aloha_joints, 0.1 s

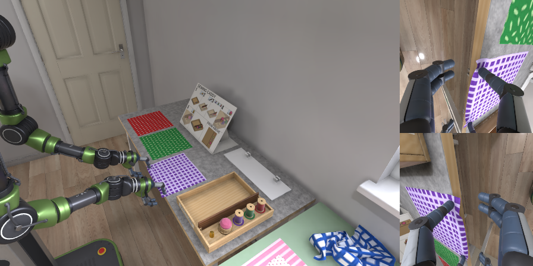R joints -28 -14 81 -93 -27 -77, 479 -106 -2, 52 0 -85, -85 1 -52, 44, tips 0 -31 145, 12 30 147, -12 30 146. L joints -28 -13 81 -93 -26 -77, 480 100 -2, 52 0 -85, 85 0 52, 44, tips 0 31 146, 12 -30 147, -12 -30 147. Torso joints 747. Base. Camera 275 -824 837, 42 72 -56, 86 -51 0
[-0.494, -0.233, 1.418, -1.616, -0.461, -1.353, 0.35, 0.000, 0.031, 0.146, 0.012, -0.030, 0.147, -0.012, -0.030, 0.147, -0.483, -0.240, 1.422, -1.619, -0.465, -1.346, 0.35, 0.000, -0.031, 0.145, 0.012, 0.030, 0.147, -0.012, 0.030, 0.146, 0.747, 0.000, 0.000, 0.000]

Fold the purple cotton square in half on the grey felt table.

[-0.516, -0.230, 1.399, -1.757, -0.502, -1.220, 0.25, 0.000, 0.024, 0.144, 0.012, -0.025, 0.146, -0.012, -0.025, 0.146, -0.485, -0.242, 1.412, -1.768, -0.487, -1.209, 0.27, 0.000, -0.025, 0.144, 0.012, 0.025, 0.146, -0.012, 0.026, 0.145, 0.747, 0.000, 0.000, 0.000]
